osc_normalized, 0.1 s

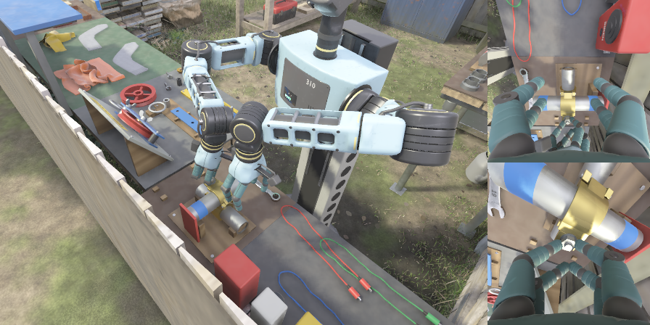R 472 13 147, 13 -16 -98, 77 64 0, 14, tips 19 -15 130, 19 15 131, -19 7 127, -19 -6 128. L 436 175 216, 0 0 -100, 98 18 0, 70, tips 18 43 131, 19 -43 132, -19 -43 131, -19 43 132. Base. Camera 714 557 809, -40 -57 -72, -83 55 2

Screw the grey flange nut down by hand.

[-0.021, -0.008, 0.000, -0.001, -0.001, -0.335, 1.00, 0.000, 0.000, 0.000, 0.000, 0.000, 0.000, 0.000, 0.000, 0.000, 0.000, 0.000, 0.000, 0.000, 0.000, 0.000, 0.000, 0.000, 0.000, -0.26, 0.000, 0.000, 0.000, 0.000, 0.000, 0.000, 0.000, 0.000, 0.000, 0.000, 0.000, 0.000, 0.000, 0.000, 0.000]
